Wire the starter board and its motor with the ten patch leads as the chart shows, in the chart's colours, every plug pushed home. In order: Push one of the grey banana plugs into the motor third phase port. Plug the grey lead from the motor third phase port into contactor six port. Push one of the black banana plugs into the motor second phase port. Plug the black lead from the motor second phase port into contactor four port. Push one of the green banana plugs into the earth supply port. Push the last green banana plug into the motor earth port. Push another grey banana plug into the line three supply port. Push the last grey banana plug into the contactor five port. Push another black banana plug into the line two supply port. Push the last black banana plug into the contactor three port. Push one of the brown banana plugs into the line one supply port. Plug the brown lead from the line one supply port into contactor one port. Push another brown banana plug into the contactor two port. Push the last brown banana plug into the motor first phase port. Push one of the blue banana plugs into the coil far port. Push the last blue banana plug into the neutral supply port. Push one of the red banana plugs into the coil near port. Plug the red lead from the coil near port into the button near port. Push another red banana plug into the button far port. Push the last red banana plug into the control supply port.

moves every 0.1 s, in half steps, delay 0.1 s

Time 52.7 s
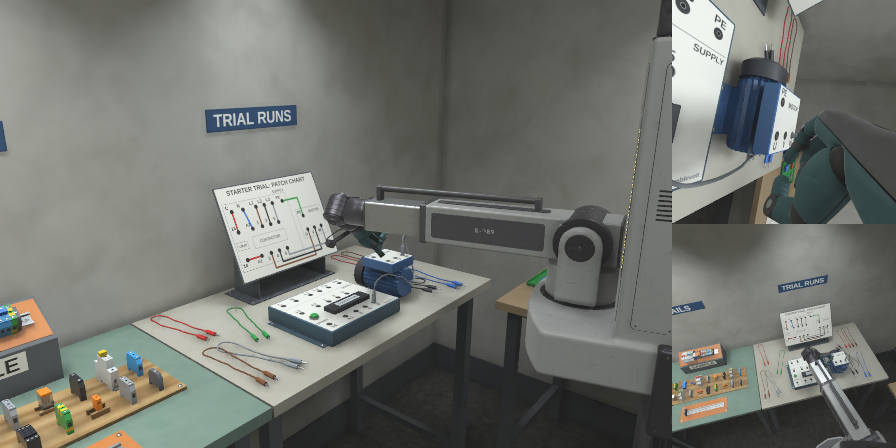C515 R535627627571570491504509600002t518532604i519563605m506536587r492531579l482532571e522588591

R553462573436474500500t500501500i500499500m500501500r500500499l500501500
R553464573440468505500t500503499i500496499m500500499r500500499l500500499
R552464571442464508500t499498502i499503502m500501502r500500501l500500501
R554466570445460511500
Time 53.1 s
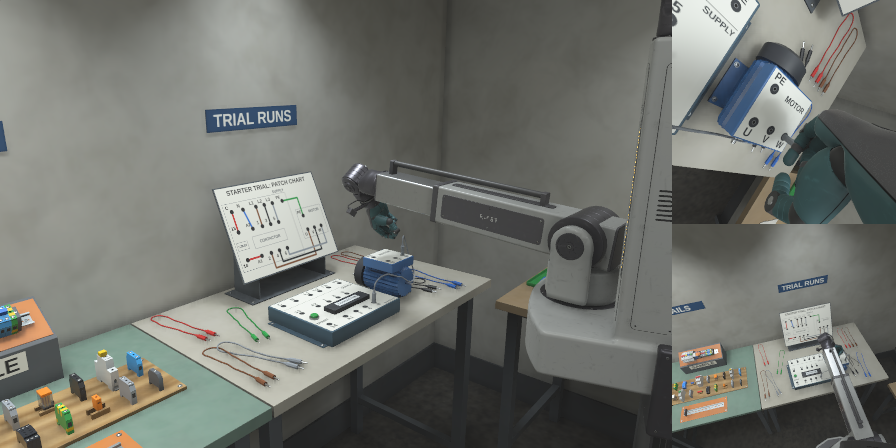C515 R548618644576559473483558579000t518535603i519560603m506536586r492531578l482532570e533574617

R555468568449456516500t500498501
R554474567458452521500
R553482563472450525500
R551492557493448529500
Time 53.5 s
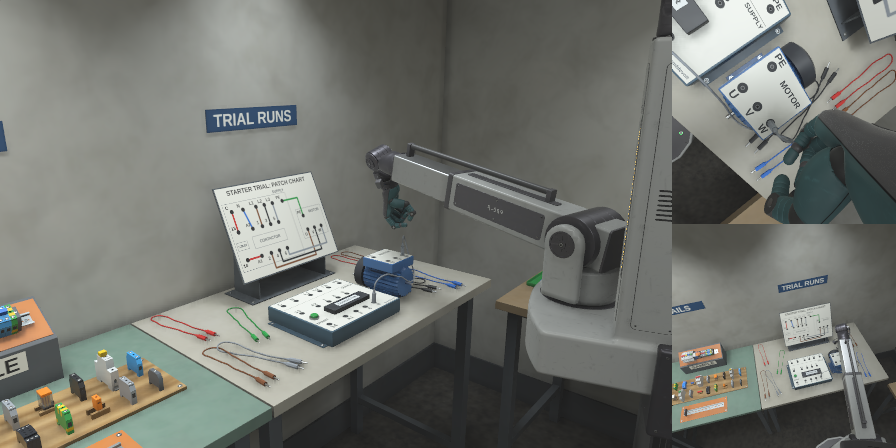C515 R560612659577560478453576544001t517533604i518562605m506537587r492531578l482532570e548565638

R549508548509446534500
R547532542512442534500
R543554540508438529500
R534576532499436524500
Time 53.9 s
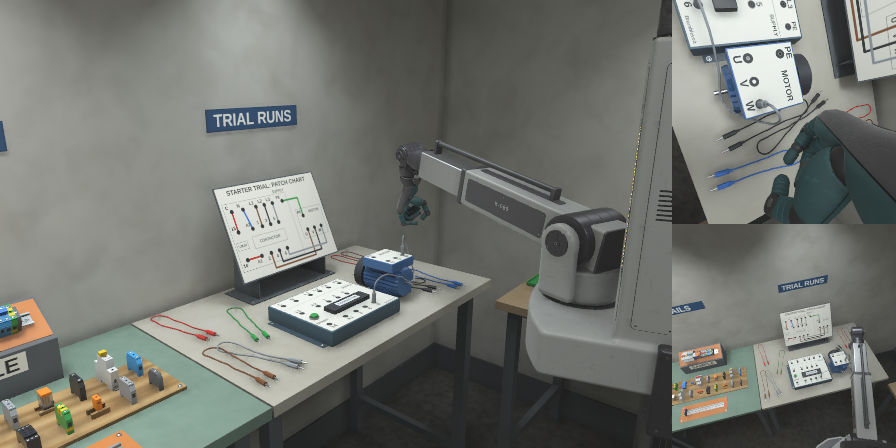C515 R571616670563577510423561520001t518533604i518562605m506537587r492531578l482532570e569563641

R525586521487436518500
R516586513474438516500
R508582507467440514500
R505574503463444515500
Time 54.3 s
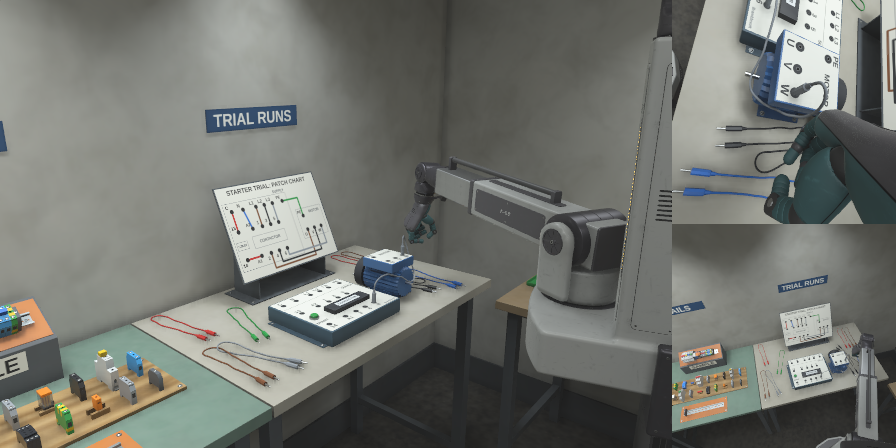C515 R575634675543587524417548474001t518533604i518562605m506537587r492531578l482532570e583577648

R504566502457448517500
R503562503453450518500
R502562506453454518500
R502568506458462518500
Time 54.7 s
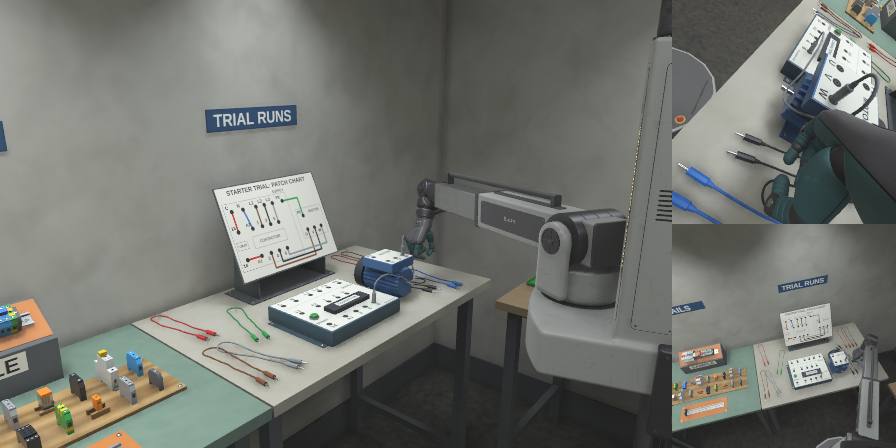C515 R575649675525597508431523431001t518533604i518562605m506537587r492531578l482532570e586592666

R503576503468472518500
R500574500479484512500
R500560500490494503500
R500534500
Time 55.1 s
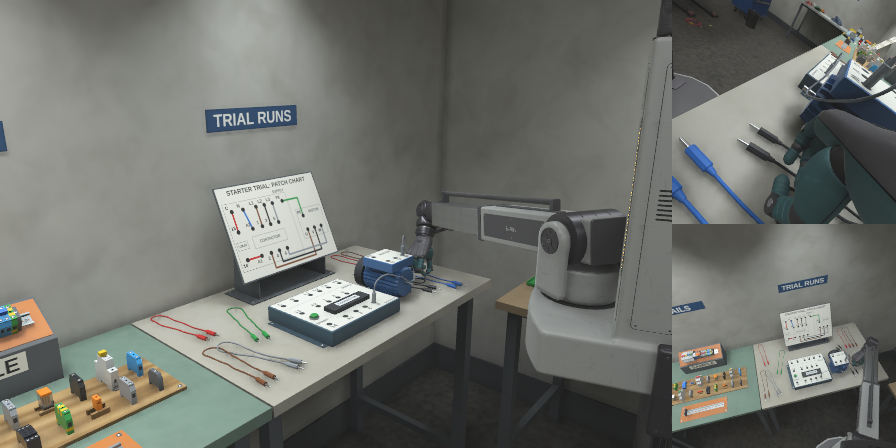C515 R576665675514599491443500418001t518533604i518562605m506537587r492531578l482532570e587611680

R497510500500500500500
hold
hold
R496500485499500498500
R492502471497498497500
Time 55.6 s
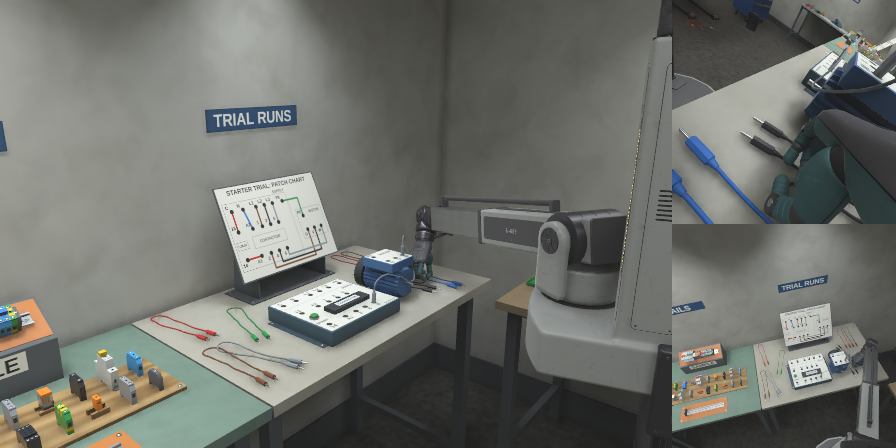C515 R576667675514598490444500417001t518533604i518562605m506537587r492531578l482532570e587615681

R491506466
R491510473499498498500
R496516485
R498520494
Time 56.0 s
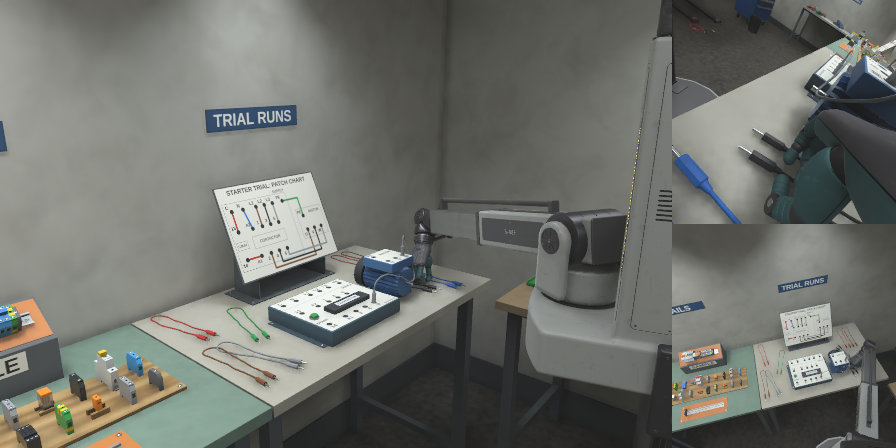C515 R574668669516598489445500417001t518533604i518562605m506537587r492531578l482532570e585616676

R499518498
R498512501
hold
Rt500503501i501497500
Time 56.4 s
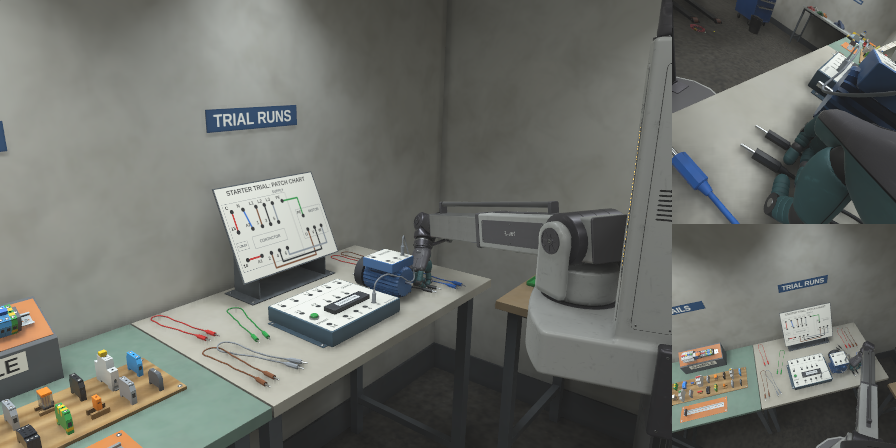C515 R574672668516598489445499417001t518533603i518562604m506537587r492531578l482532570e585619675

Rt500504501i501496500
Rt500504501i501496499
Rt499503501i500495499
Ri500495499
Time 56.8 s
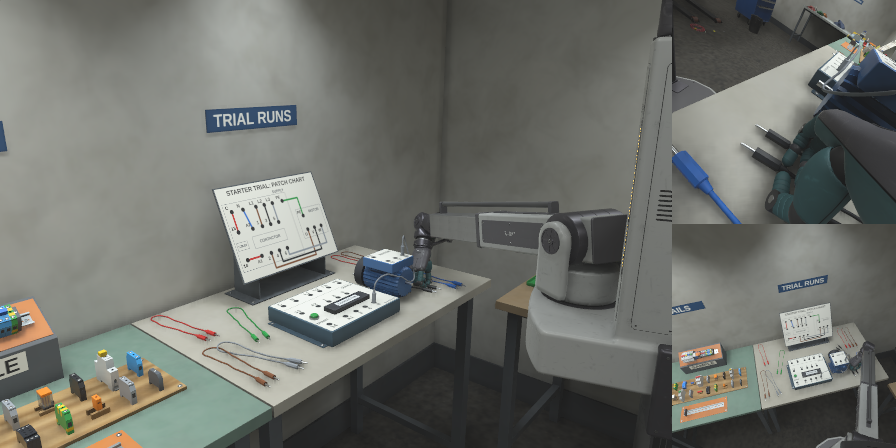C515 R574672669516598489445500417000t518536603i519558604m506537587r492531578l482532570e585619675

Rt499502501
Rt500502501i501496499
Rt500503501i501495498
Rt500503501
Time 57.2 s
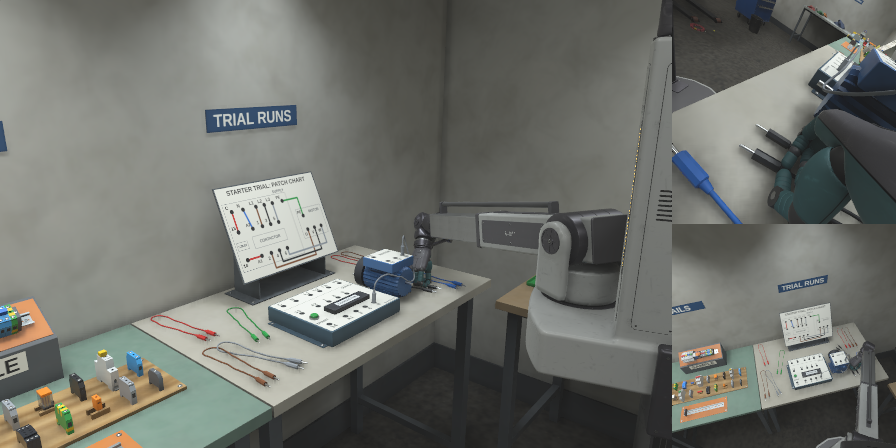C515 R574672669516598489445500417000t518539603i519554603m506537587r492531578l482532570e585619675

hold
Rt499503501
hold
hold
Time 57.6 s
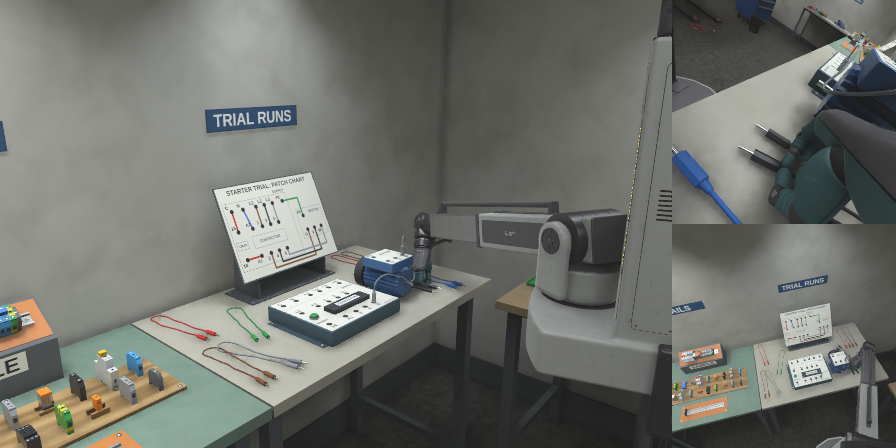C515 R574672669516598489445500417000t518540603i520553604m506537587r492531578l482532570e585619675

Rt500503501
hold
hold
Rt500500499m500500499r500500499
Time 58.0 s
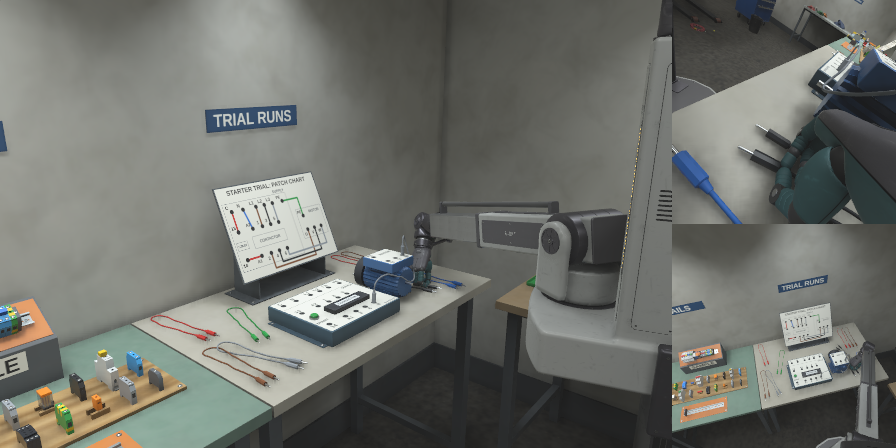C515 R574672669516598489445500417000t518541604i520553604m506537587r492531578l482532570e585619675

Rt500503498i501494496m500498496r500499497l501500498
Rt500505497i501493494r500499496l502499496
Rm500498496r500499496
R499500498m500498496r500499496l502499496
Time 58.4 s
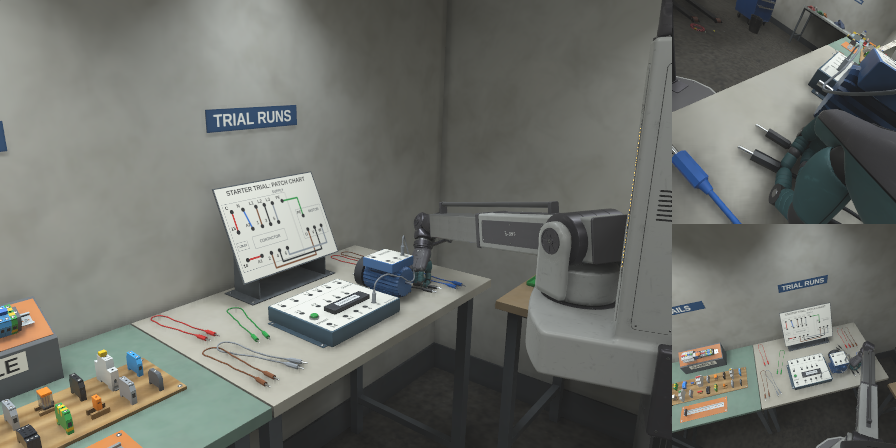C515 R574672668516598489445500417000t518540603i520552603m506536585r492531577l482532569e585619675

R499494498i498495497m500498496r500499496l501499496
R497486500t500504498i497497498m500499496r500499496l501499496
R498476501t500502499i497498498m500499496r500499496l501499496
R498472501t500502500i499497498m500499496r500499496l501500498
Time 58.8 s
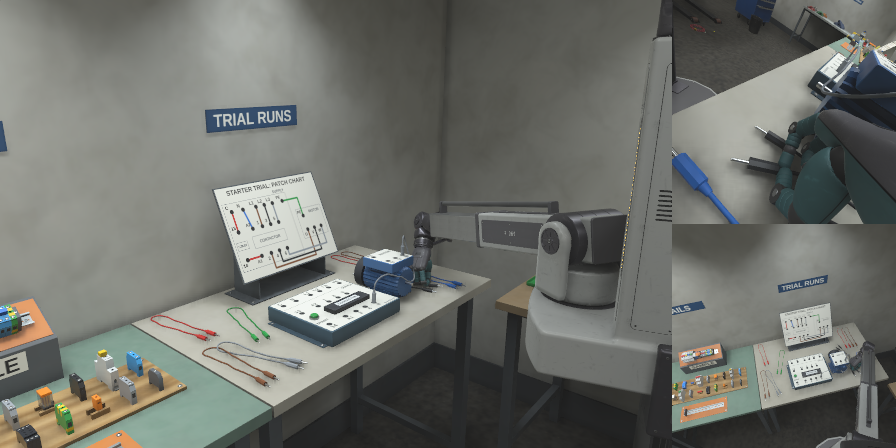C515 R574671668516598489445500417000t518541603i522552603m506533579r492529572l483530563e585618675

R500472500m500500497l500501499
R499480498r500500498
R497490500m500501500l500501501
Rr499501498
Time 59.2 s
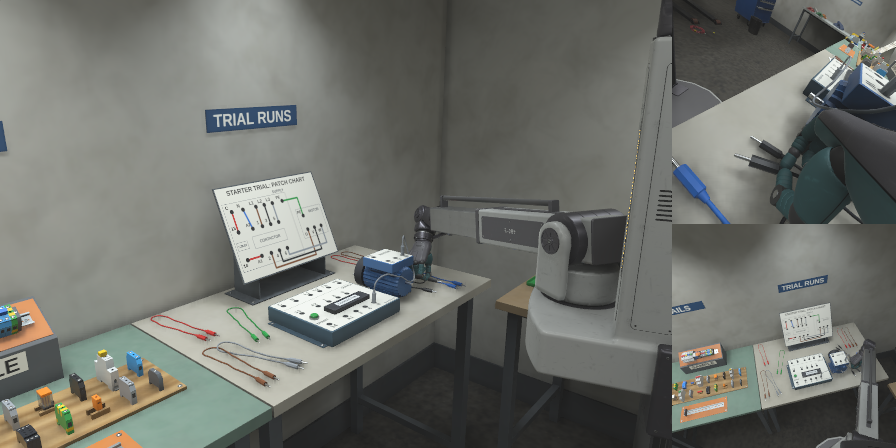C515 R574665668516598489445500417000t517540603i520553603m507533576r492529569l483530560e585613675

hold
Rr500501499l500500502
hold
Rr500500499
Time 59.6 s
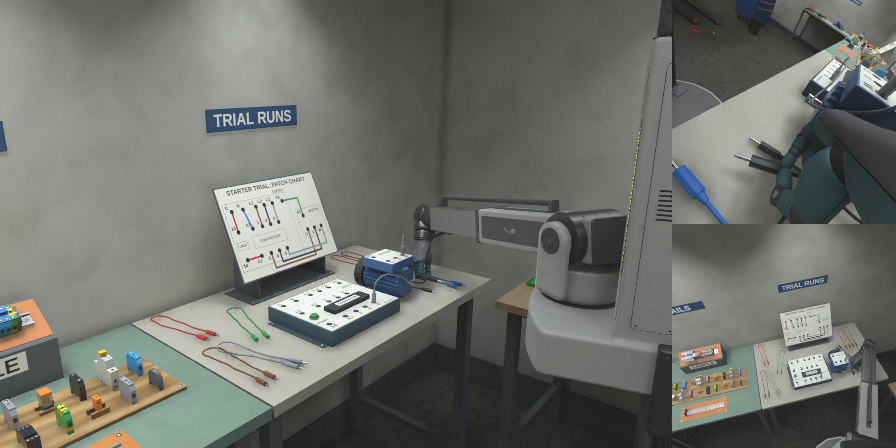C515 R574665668516598489445500417000t517540603i520553603m507533576r492530569l483531561e585613675

hold
hold
Rm500500501
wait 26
R505472503502502499500
R512444508506508498500
R515432509517524499500
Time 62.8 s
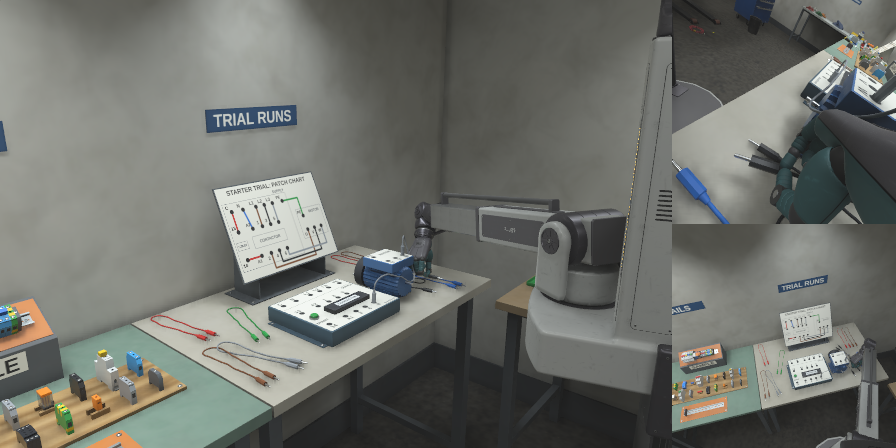C515 R575661669516598490444501417000t517540603i520553603m507533577r492530569l483531562e586611675

R512430506528542500500
R513432503534550501500t501503499
R510436502537554501500t501504498i501495496m500500499r500500498l501500500
R504438502538554500500m500500497r500500496l501500499
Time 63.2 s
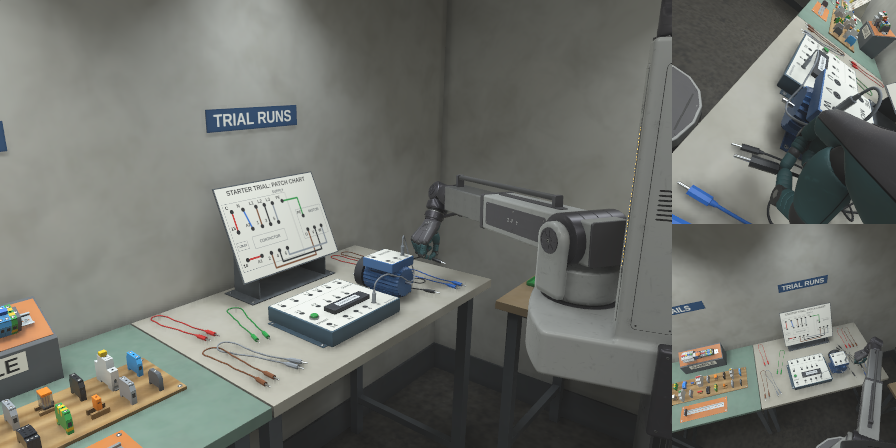C515 R578646671515599506421516440000t517540603i520553603m507533577r492530569l483531562e595594666

R502438499538554500500t501505497i501494495m500499496l501500497
R497438497538554500500m500499496r500500496
R493438495538554500500t501506497i501493495m500500496r500500496l501501498
R487440493538554500500m500500497
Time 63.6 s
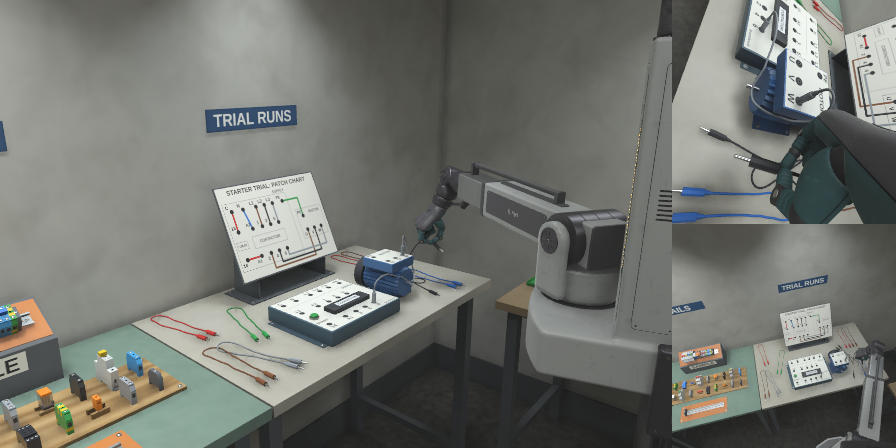C515 R579633672522594526405527483000t517540603i520552603m507532572r492529566l483530558e600580646

R481442489538554500500i501493495l501500499
R472446484538554500500
R465452479539554497500
R457462476539554497500
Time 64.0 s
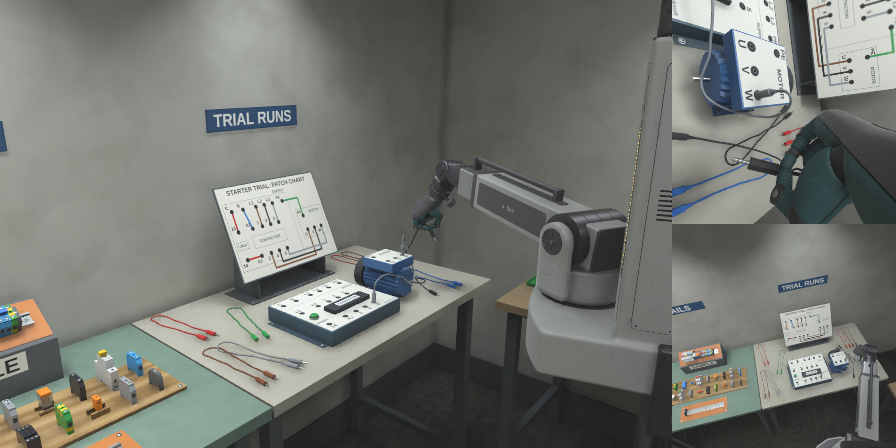C515 R576620669535585539408525529000t517541603i520551603m507533570r493529564l483531557e594573624

R449470472539554497500
R444478468537554498500
R441486468538554500500
R441494468540552499500
